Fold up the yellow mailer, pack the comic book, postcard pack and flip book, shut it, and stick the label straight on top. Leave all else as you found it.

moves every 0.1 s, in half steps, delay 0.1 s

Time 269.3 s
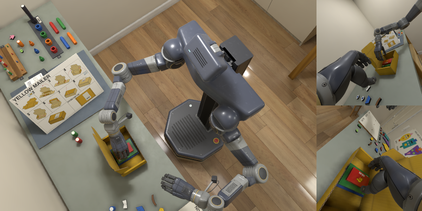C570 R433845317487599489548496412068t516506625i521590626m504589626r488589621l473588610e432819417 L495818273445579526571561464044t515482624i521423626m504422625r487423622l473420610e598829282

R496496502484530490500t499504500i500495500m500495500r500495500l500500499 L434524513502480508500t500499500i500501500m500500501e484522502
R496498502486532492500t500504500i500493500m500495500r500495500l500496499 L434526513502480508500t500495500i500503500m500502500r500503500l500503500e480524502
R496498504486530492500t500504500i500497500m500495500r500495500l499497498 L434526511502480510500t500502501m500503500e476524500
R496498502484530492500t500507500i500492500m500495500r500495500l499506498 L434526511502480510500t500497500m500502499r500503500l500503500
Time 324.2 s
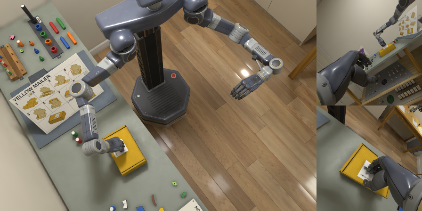C570 R418845317478597486582526552027t515526624i521569625m504569625r487569621l473571609e387793379 L584824385446577465565564541040t515481624i521426625m504426625r487426621l473423610e595820476

R480512496494500508500
R502520506498500504500
R522516518
R536506525e496508506
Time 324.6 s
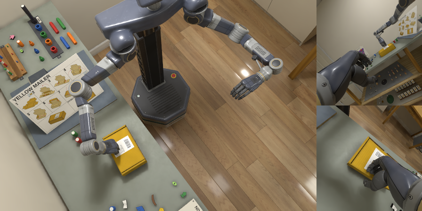C570 R412848316471594482580534550027t515526624i521568625m504569625r487569621l473571609e386793380 L584824385446577465564564541040t515481624i521426625m504426625r487426621l473423610e595820476

R549504533e494506508
R557502539i501504500e496508506
R561502541i501505501e498512506
R559502539i501505501e500512504
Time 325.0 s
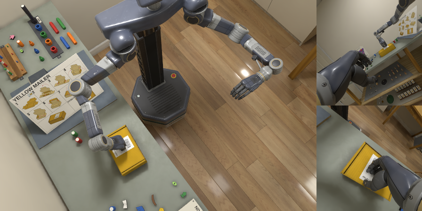C570 R422849322471594482579534550026t515526624i521565625m504568625r487569621l473571609e385795382 L584824385446577465564564541040t515481624i521426625m504426625r487426621l473423610e595820476

R551500535i500505501e502506500
R540496529i500505501
R526484518
R510474504
